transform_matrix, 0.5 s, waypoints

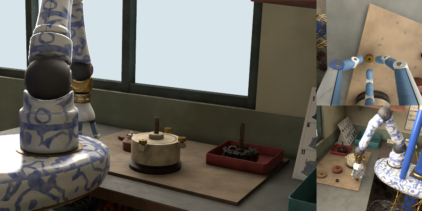R 285 262 52, 0 0 -100, 99 15 0, 35, tips 0 -26 147, 21 13 146, -22 13 146. Base. Camera -406 -1039 473, 60 78 -19, 80 -60 3
matrix: -0.146 0.989 -0.002 0.285 0.989 0.146 -0.001 0.262 -0.001 -0.002 -1.000 0.052; gripper: 0.035; thumb: 0.000 -0.026 0.147; index: 0.021 0.013 0.146; middle: -0.022 0.013 0.146
base: 0.000 0.000 0.000

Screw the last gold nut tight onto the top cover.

matrix: -0.144 0.990 -0.002 0.284 0.990 0.144 -0.001 0.263 -0.001 -0.002 -1.000 0.026; index: 0.021 0.014 0.147; middle: -0.021 0.013 0.146
